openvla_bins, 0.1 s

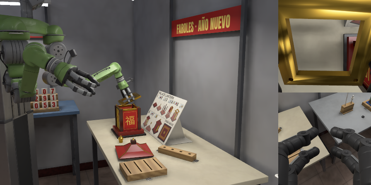R -170 -15 957, 86 50 -6, -16 16 -97, 18, tips 18 -17 147, 18 17 146, -18 17 146, -18 -17 147. L -77 48 1976, 39 89 26, 27 16 -95, 126, tips 18 83 141, 18 -84 140, -18 -84 140, -18 83 141. Base. Camera 576, -2 -99 -17

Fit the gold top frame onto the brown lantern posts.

128 128 128 128 128 128 36 128 128 128 128 128 128 128 128 128 128 128 128 135 116 117 130 134 119 255 128 128 128 128 128 128 128 128 128 128 128 128 128 128 128
